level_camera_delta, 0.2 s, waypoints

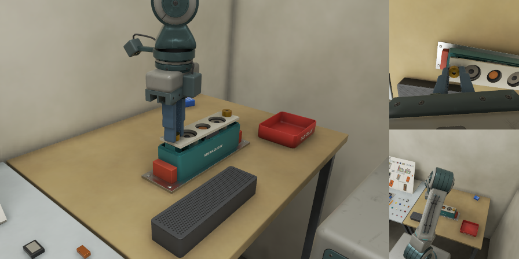R -32 245 534, 0 100 0, 42 0 91, 20. Camera 1138, 1 41 91, 100 -2 0

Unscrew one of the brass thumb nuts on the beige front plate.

R499500499500440500492
